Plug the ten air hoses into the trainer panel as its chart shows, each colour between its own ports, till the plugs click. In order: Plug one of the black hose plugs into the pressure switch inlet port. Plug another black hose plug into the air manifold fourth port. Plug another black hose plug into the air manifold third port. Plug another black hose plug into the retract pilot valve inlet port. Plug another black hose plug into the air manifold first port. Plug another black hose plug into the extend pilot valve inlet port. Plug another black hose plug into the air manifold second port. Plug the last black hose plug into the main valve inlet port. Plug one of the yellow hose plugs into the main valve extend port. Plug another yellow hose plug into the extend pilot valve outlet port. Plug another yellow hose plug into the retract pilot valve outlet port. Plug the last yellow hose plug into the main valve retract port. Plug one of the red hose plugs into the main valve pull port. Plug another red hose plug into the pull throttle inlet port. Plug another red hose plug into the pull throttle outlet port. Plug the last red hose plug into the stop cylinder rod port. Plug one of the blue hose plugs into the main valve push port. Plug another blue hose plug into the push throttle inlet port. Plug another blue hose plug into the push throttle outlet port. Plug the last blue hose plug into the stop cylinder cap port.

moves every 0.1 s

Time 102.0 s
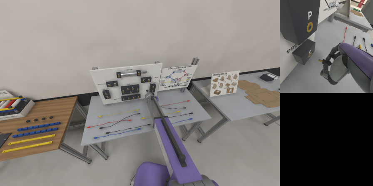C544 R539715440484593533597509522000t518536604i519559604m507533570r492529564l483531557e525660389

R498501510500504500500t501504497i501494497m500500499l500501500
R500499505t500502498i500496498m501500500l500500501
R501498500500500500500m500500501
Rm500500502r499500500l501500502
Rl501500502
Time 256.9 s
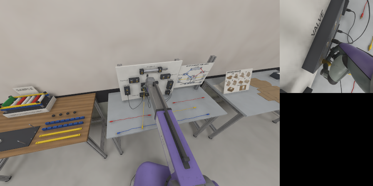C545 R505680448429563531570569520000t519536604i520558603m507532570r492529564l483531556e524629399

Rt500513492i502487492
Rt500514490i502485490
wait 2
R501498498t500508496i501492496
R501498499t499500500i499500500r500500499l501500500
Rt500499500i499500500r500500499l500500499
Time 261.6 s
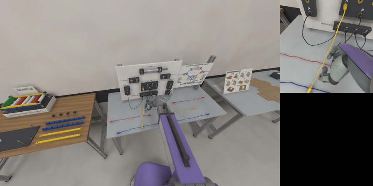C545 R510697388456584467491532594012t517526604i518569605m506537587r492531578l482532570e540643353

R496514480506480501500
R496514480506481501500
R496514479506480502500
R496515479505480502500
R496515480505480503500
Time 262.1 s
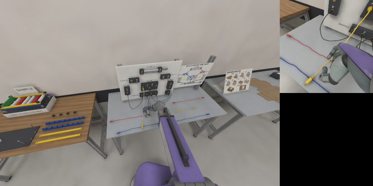C545 R508705378466586463459522589012t517526604i518569605m506537587r492531578l482532570e541650349

R496516481505480503500
R496516481505480504500
R497517481505480504500
R497518483505480504500
R497519485505480504500
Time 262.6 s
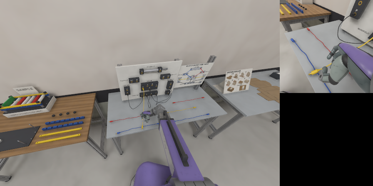C545 R506713369474588461430511571012t517526604i518569605m506537587r492531578l482532570e542659348

R498520487504481504500
R499521491503481505500
R500521495503483505500
R500518498502486504500
R500513499502489503500
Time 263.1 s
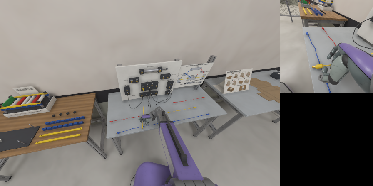C545 R506724365479589459412501547012t517526604i518569605m506537587r492531578l482532570e542670352

R501507499501493502500
R501502500
hold
hold
hold
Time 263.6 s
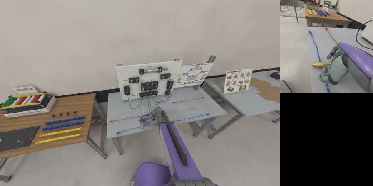C545 R506726365481589459409500542012t517526604i518569605m506537587r492531578l482532570e543672355

R499500496504495498500
R498501494508491497500
R497501492511488496500
R497501492511487497500
R497502492511487496500
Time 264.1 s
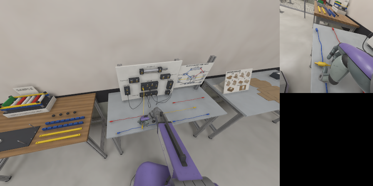C545 R505727363491595469403499526012t517526604i518569605m506537587r492531578l482532570e539670352

R497503493510488497500
R498506494507492498500
R499510495
R500511497
R500508499
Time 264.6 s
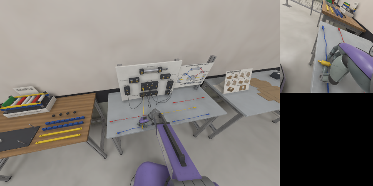C545 R504731361496597476401500517012t517526604i518569605m506537587r492531578l482532570e536672349

R501505499
R501503499
hold
hold
hold
Rt500501500i500499500
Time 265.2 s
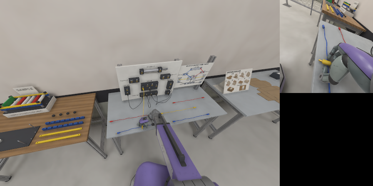C545 R504732361496597476401500517012t517526604i518569605m506537587r492531578l482532570e536673349

Rt500505500i500496500
hold
Ri500496500
Rt500502500i500495499
hold
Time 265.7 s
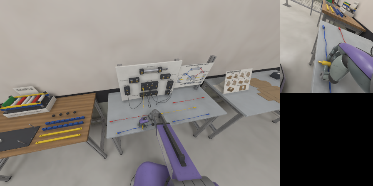C545 R504732361496597476401500517004t517531604i518564605m506537587r492531578l482532570e536673349

Rt500502500i501495499
Rt500503500i501496499
Ri500496499
Rt500503500i500496499
Rt500500499i500499500
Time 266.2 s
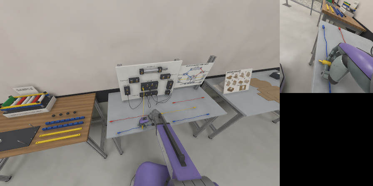C545 R504732361496597476401500517000t517534604i519559604m506537587r492531578l482532570e536673349

Rt501504498i501495498m501499498r500499498l501500499
Rt501508496i501492496m501498496r500499496l502499496
Rt501509496i502491495m500498496
Rt501509496i502491495m500498496r500499496l502499496
Rm500498496r500499496l502499496
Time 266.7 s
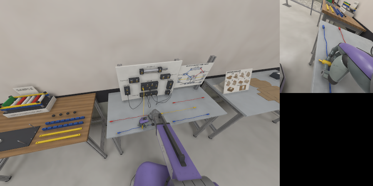C545 R504732361496597476401500517000t518535604i520558604m506534582r492530574l483531565e536673349

Rm500499496r500499496l501499496
Rm500499496r500499496l501499496
Rm500499496r500499496
Rm500499496r500499496l500500498
Rm500499496r500499496
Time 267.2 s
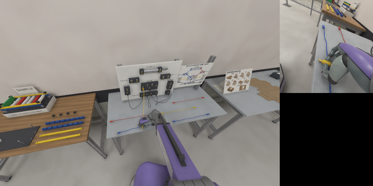C545 R504732361496597476401500517000t518535604i520558604m507532575r492528568l483530560e536673349

Rm500499496r500499496l500501499
R501500499
Rm500500497r500500497l501501499
hold
Rt500508495m500501498l500501499
hold
Rr499501498
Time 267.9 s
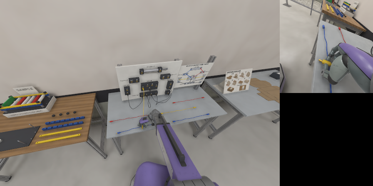C545 R504732361496597476401500517000t518536604i520558604m507532570r492528565l483531557e536673349

R500497500
R500490500
R500483500500503500500
R501479500499508500500
R499478503499514500500
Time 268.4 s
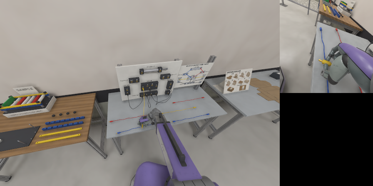C545 R504726361495597476403501524000t518536604i520558604m507533570r492529565l483531557e536669348

R497477507499518501500
R495478510499520501500
R494480512499520501500
R493482514499520501500
R492483515500520501500
